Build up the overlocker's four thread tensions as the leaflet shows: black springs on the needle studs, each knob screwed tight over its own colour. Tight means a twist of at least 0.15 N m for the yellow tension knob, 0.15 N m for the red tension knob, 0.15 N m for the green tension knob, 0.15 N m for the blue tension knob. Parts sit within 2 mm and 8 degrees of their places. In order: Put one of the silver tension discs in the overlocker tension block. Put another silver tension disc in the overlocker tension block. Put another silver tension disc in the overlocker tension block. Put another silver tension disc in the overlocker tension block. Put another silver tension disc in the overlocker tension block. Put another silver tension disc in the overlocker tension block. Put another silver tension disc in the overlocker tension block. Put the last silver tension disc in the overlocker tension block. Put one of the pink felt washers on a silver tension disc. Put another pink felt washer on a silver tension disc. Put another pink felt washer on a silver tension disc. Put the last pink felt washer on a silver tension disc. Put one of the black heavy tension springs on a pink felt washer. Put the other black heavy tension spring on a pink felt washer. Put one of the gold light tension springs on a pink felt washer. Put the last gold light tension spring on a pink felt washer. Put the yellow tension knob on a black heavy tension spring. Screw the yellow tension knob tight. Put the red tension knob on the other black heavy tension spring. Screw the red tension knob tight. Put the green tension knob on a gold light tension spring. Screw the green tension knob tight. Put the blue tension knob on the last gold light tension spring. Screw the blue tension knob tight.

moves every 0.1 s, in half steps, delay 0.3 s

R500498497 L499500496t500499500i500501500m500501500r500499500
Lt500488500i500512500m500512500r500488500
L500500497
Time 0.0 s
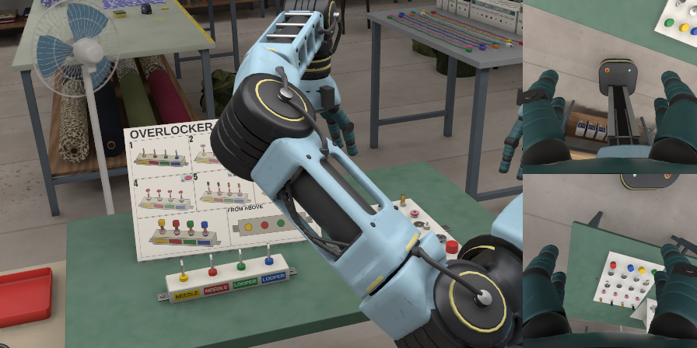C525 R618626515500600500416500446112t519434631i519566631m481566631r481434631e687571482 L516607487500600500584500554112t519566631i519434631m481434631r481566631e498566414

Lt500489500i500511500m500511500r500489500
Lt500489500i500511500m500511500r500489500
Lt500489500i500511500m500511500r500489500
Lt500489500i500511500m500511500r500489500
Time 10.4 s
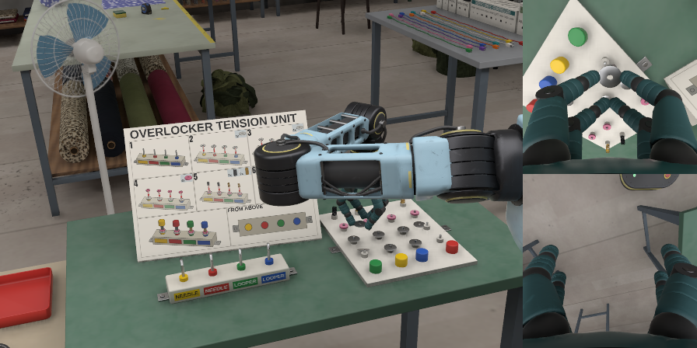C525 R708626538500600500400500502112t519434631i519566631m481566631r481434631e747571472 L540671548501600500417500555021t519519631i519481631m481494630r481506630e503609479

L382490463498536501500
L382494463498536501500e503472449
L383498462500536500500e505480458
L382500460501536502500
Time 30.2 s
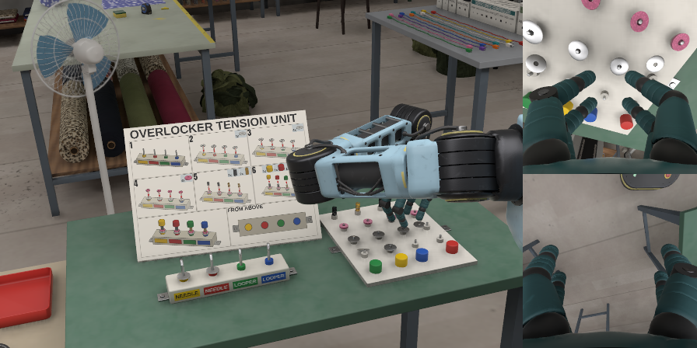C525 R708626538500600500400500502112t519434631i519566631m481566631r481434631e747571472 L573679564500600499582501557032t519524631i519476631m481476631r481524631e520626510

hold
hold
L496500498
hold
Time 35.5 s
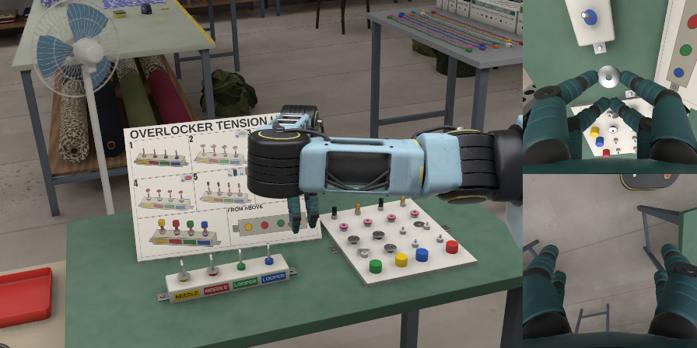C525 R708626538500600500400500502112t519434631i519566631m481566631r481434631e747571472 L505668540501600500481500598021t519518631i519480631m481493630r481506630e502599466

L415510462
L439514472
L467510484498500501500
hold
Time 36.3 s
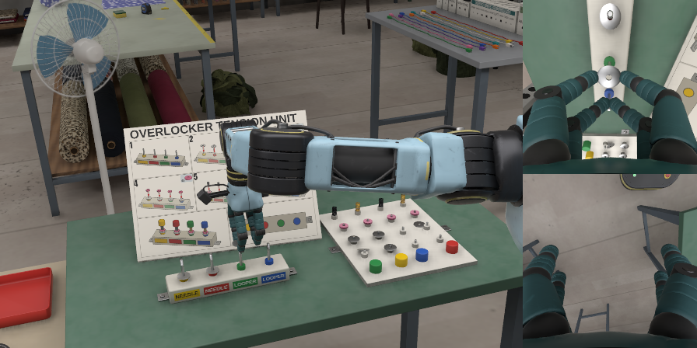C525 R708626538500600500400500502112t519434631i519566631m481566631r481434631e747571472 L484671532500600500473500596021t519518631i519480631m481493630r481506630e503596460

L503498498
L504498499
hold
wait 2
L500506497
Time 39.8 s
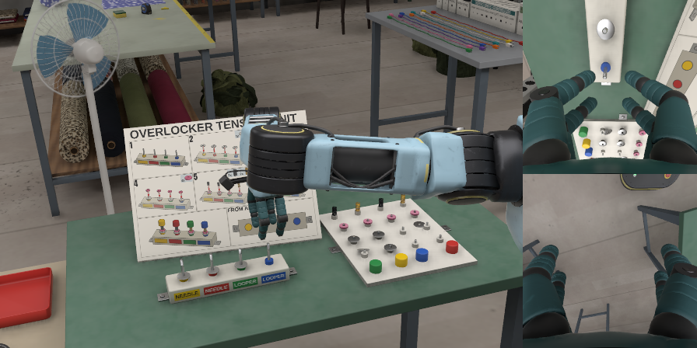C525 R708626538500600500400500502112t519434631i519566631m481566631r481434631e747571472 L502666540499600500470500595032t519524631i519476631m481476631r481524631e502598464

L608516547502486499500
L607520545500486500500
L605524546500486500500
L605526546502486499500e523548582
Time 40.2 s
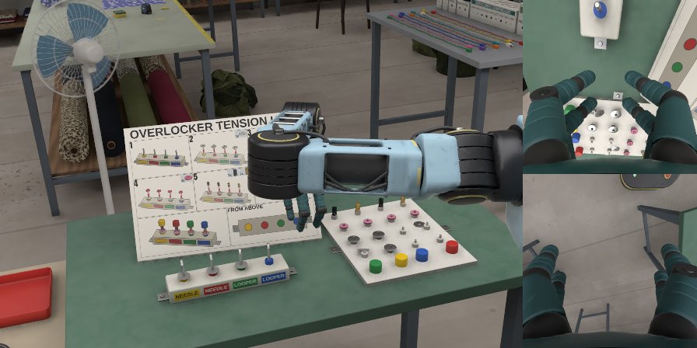C525 R708626537500600500400500502112t519434631i519566631m481566631r481434631e747571472 L518668547499600500463500593032t519524631i519476631m481476631r481524631e502605475

L605528546502486499500e529548580
L605528546502488499500
L601528544502486499500
L595526541502486499500
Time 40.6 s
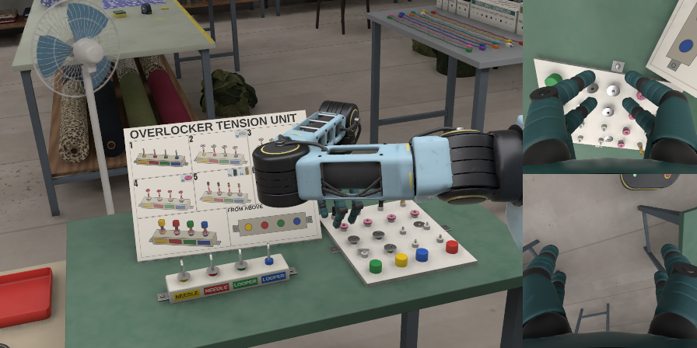C525 R708626538500600500400500502112t519434631i519566631m481566631r481434631e747571472 L537673556499600500455500589032t519524631i519476631m481476631r481524631e506615489

L577522534502488499500
L559516525502492499500
L534508513502494499500
hold
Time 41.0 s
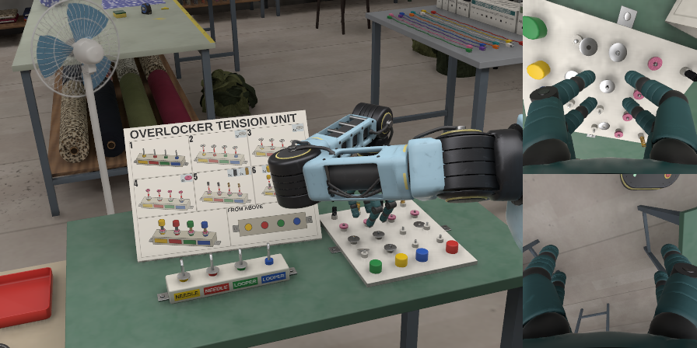C525 R708626538500600500400500502112t519434631i519566631m481566631r481434631e747571472 L556678565500600500447500585032t519524631i519476631m481476631r481524631e513623502

hold
hold
hold
hold
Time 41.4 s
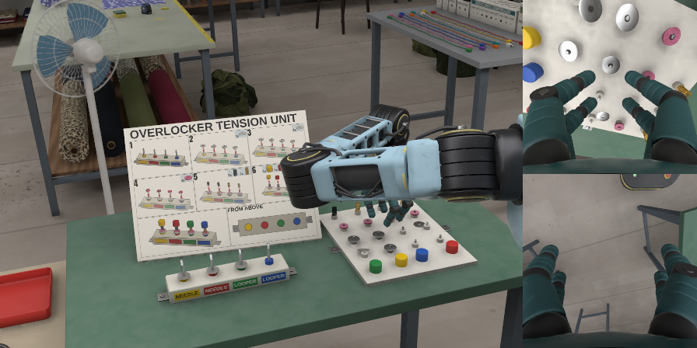C525 R708626538500600500400500502112t519434631i519566631m481566631r481434631e747571472 L561679567500600500445500583032t519524631i519476631m481476631r481524631e516625504

L499500498
L498500497
hold
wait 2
L500514500
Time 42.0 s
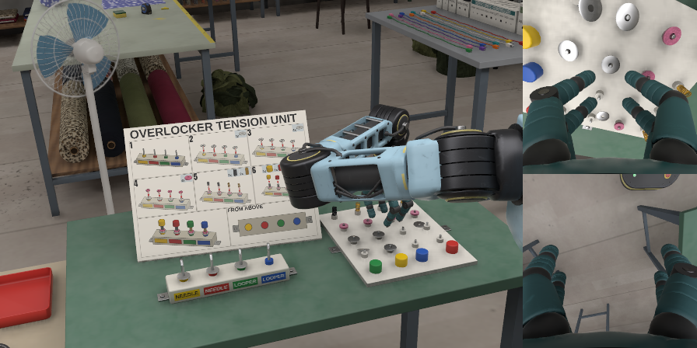C525 R708626538500600500400500502112t519434631i519566631m481566631r481434631e747571472 L560680567500600500445500583032t519524631i519476631m481476631r481524631e515625504

L500528500
L500542500
L499546498t500495500i500505500m500504500r500496500
L499538498
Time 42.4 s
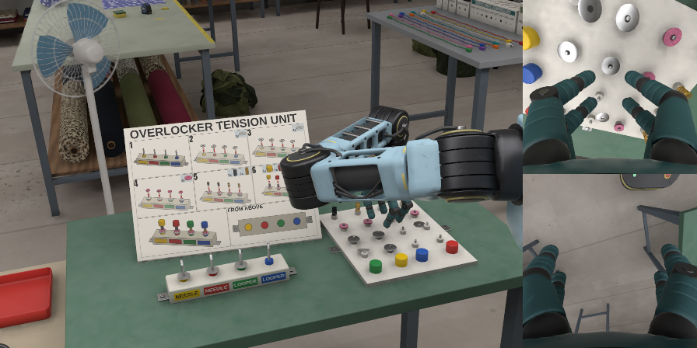C525 R708626538500600500400500502112t519434631i519566631m481566631r481434631e747571472 L560682567500600500445500583032t519524631i519476631m481476631r481524631e516625504

L499526498t500495500i500505500m500504500
L499514498t500495500i500505500m500504500r500496500
Lt500498500i500502500m500504500r500496500
Lt500501500i500500499m500504501
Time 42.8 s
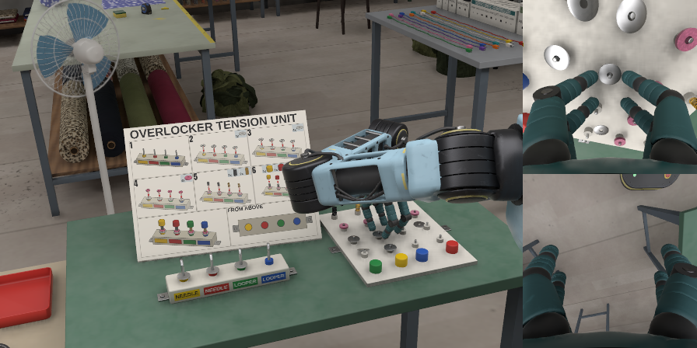C525 R708626538500600500400500502112t519434631i519566631m481566631r481434631e747571472 L560689567500600500445500583023t519520631i519480631m481480631r481520631e516628504

Lt500501500m500504501r500496501
Lm500505500r500496500
Lm500506500r500496500
Li500499501m500506500r500495500
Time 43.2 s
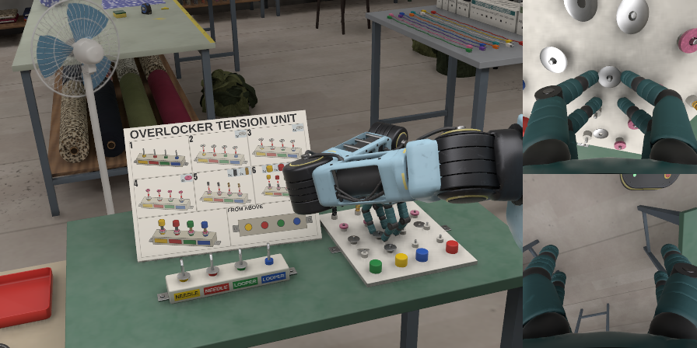C525 R708626538500600500400500502112t519434631i519566631m481566631r481434631e747571472 L560690567500600500445500583024t519520631i519480631m481484631r481517631e517628504

Lm500506500
Li500499500m500506499r500496500
Lm500506500r500495500
Lr500495500
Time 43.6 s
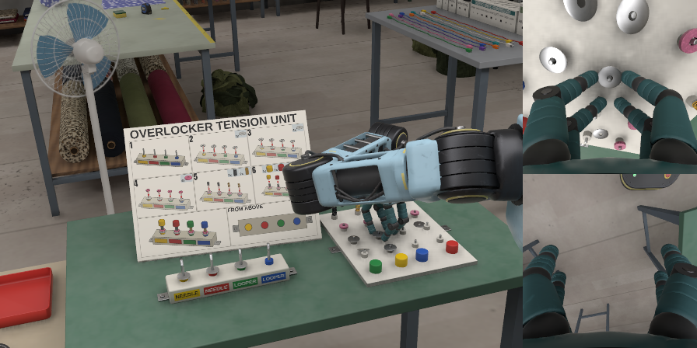C525 R708626538500600500400500502112t519434631i519566631m481566631r481434631e747571472 L560690567500600500445500583025t519520631i519479631m481491631r481511631e517628504

Lr500495500
Lt500497499i500503500m500503499r500498499
Lt500494498i500507498m500507496r500493496
Li500507498
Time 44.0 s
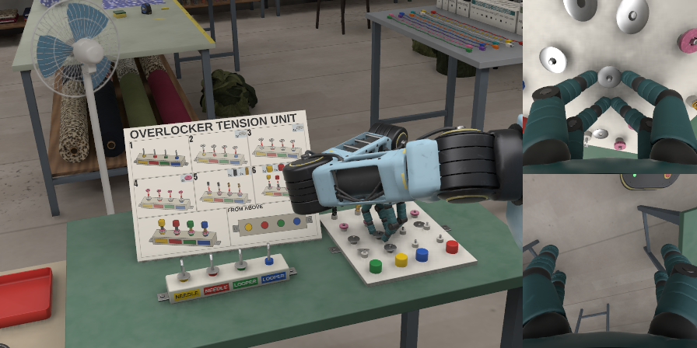C525 R708626538500600500400500502112t519434631i519566631m481566631r481434631e747571472 L560689567500600500445500583025t519520631i519479631m481494632r481508632e516628504

Li500507498
hold
hold
L500482497r500494498
L498464497
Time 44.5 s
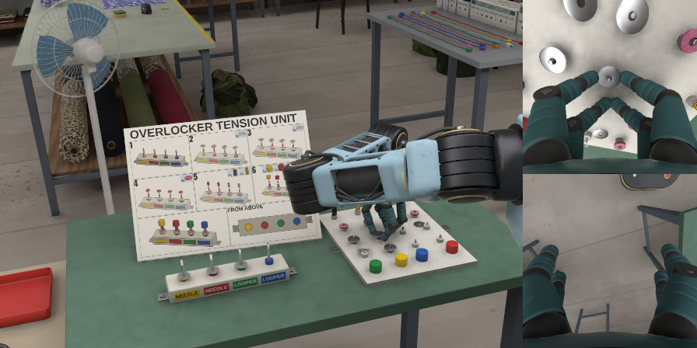C525 R708626538500600500400500502112t519434631i519566631m481566631r481434631e747571472 L560690567500600500445500583021t519518631i519480631m481495631r481507630e516628504

L489440491500504500500
L471428483498508501500
L445434470498514501500
L419450457498518501500
L402464447500520500500
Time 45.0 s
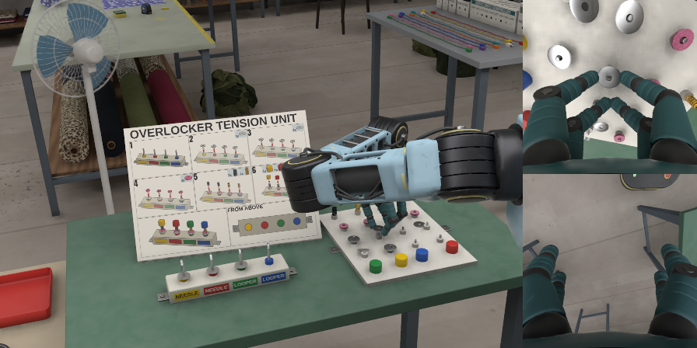C525 R708626538500600500400500502112t519434631i519566631m481566631r481434631e747571472 L558681566500600500446500584021t519518631i519480631m481495631r481507631e514625503

L397470443500520500500
L395472444500520500500
L396472446498520501500
L396474446498518501500
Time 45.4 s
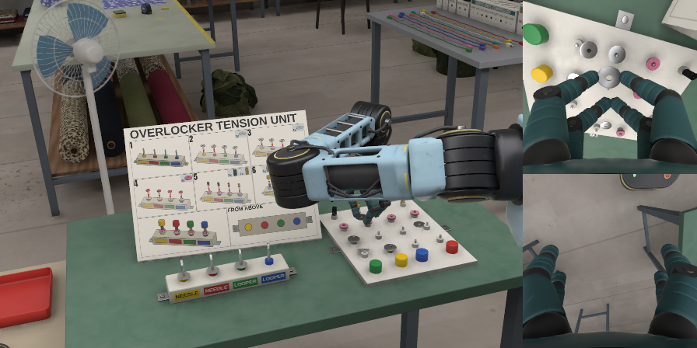C525 R708626538500600500400500502112t519434631i519566631m481566631r481434631e747571472 L545674559500600501455499589021t519518631i519480631m481495631r481507631e506616490

L396478446498518501500
L395484444498516501500
L395490444498514501500
L399498446e502462440
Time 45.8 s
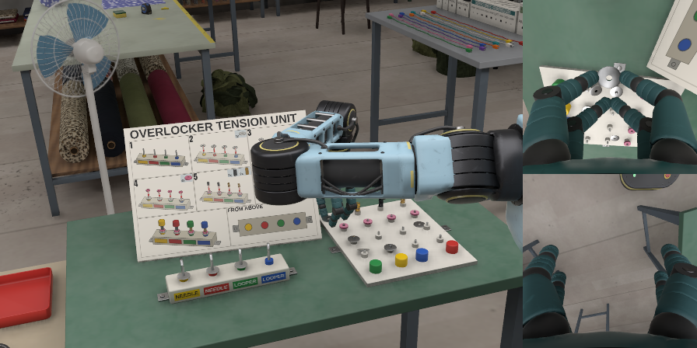C525 R708626538500600500400500502112t519434631i519566631m481566631r481434631e747571472 L527669550500600501466499594021t519518631i519480631m481495631r481507631e502606475

L405506452500504500500e504474453
L425512462
L446514472
L471510483
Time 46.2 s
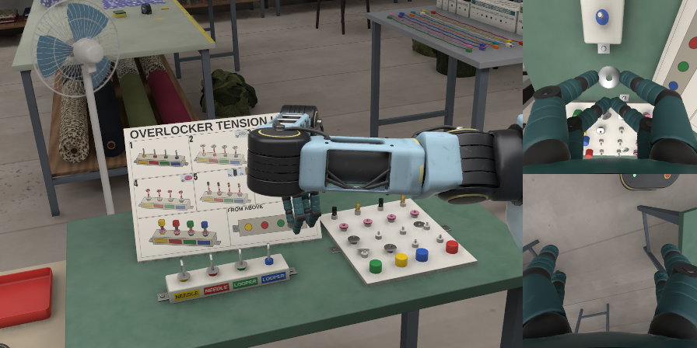C525 R708626537500600500400500502112t519434631i519566631m481566631r481434631e747571472 L508668540500600500473500596021t519518631i519480631m481495631r481507631e502598464

L489504491
hold
hold
hold
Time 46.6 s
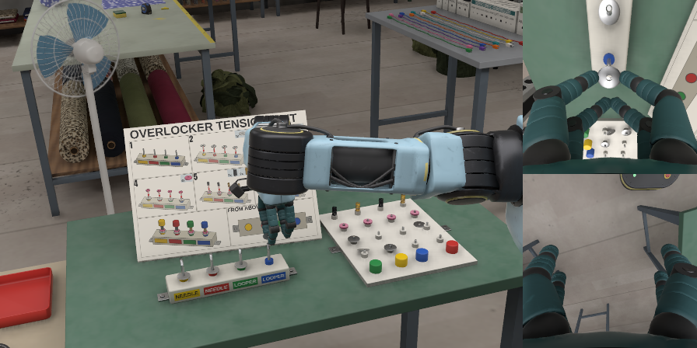C525 R708626538500600500400500502112t519434631i519566631m481566631r481434631e747571472 L499671536500600500473500596021t519518631i519480631m481495631r481507631e503597461

hold
hold
L502498499
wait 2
L502506499
L502514499
L502516499
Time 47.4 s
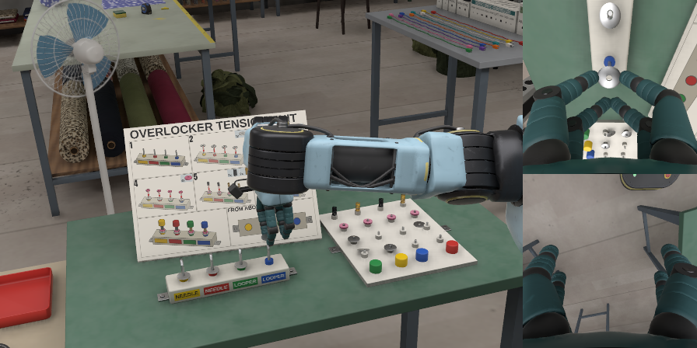C525 R708626538500600500400500502112t519434631i519566631m481566631r481434631e747571472 L499671536500600500473500596021t519518631i519480631m481495631r481507631e503596461

L502514499
L502512499
L502512499
L502522499
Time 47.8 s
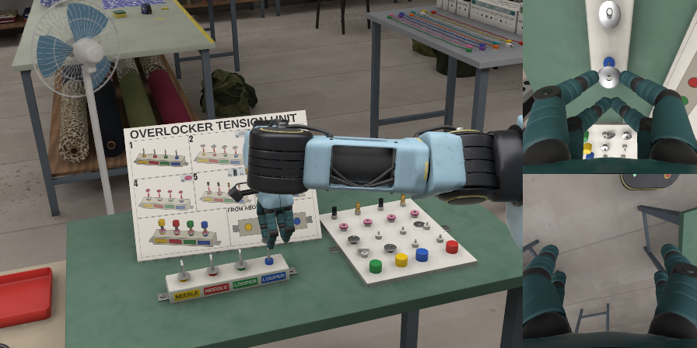C525 R708626538500600500400500502112t519434631i519566631m481566631r481434631e747571472 L499673536500600500473500596021t519518631i519480631m481495631r481507631e503597462

L502532499
L500540497
L500540497t500497500i500505499m500505498r500495498
L500532497t500501500i500499500m500502499r500498499
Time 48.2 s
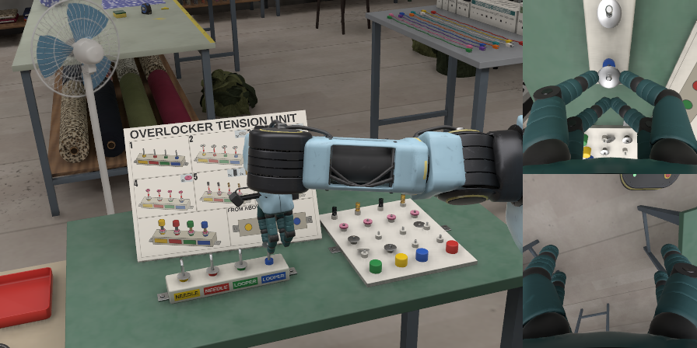C525 R708626537500600500400500502112t519434631i519566631m481566631r481434631e747571472 L499678536500600500473500596020t519517630i519481630m481495631r481507631e502598463

L502518499t500504501i500494501m500499500r500501500
Lt500506500i500492501m500495500r500505500
Lt500510500i500488501m500482500r500516500
Lt500507500i500493501
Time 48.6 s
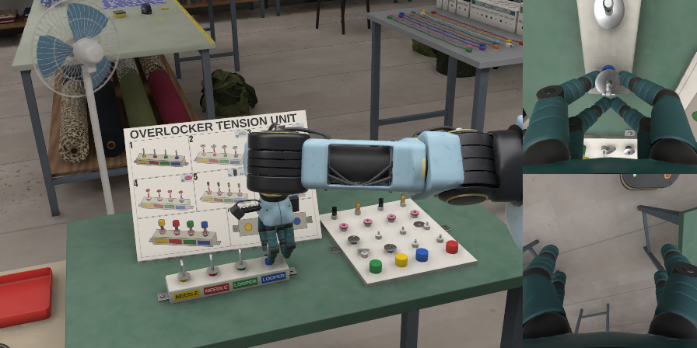C525 R708626538500600500400500502112t519434631i519566631m481566631r481434631e747571472 L499683536500600500473500596019t519518630i519482630m481494631r481509631e502599465

Lt500503501i500498501
hold
L500496497i500502500m500497500
L500482497
